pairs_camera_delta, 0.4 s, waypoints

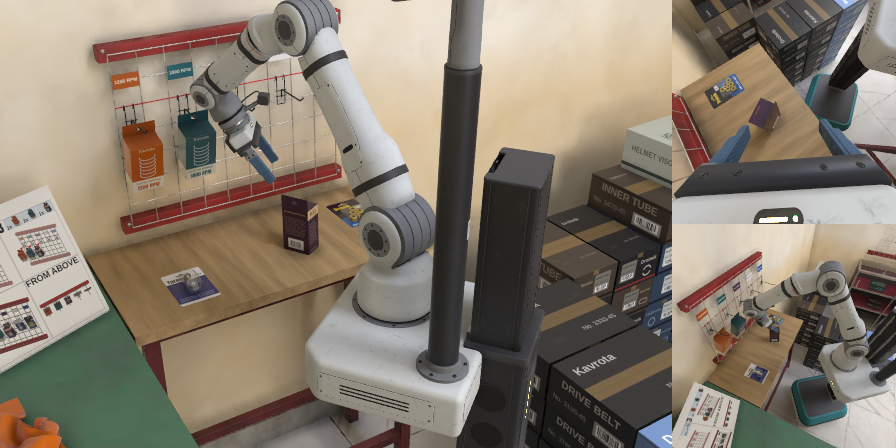R -148 -130 1826, 55 73 41, 1 49 -87, 99. Camera 1018, -1 -87 -48

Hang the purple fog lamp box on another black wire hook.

position x=+33 y=+24 z=+10 rotation rx=+2.4 ry=+30.1 rz=+24.2
